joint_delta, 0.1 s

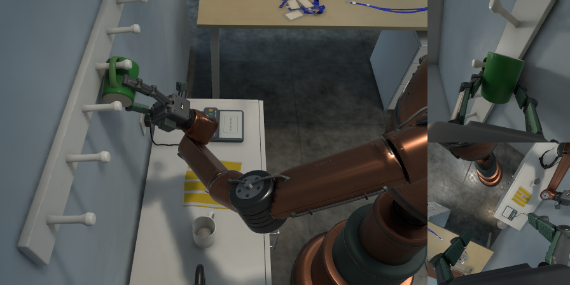R joints 128 34 -78 75 129 -102 73, 508 48 1621, 0 0 -100, 0 100 0, 138. L joints 36 55 -58 66 -64 -97 -132, 643 571 1410, 40 60 70, 61 39 -69, 76. Torso joints 691. Camera 15 833 2076, 44 -39 -81, -68 -73 -2

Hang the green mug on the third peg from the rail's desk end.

L500500500500500500500522
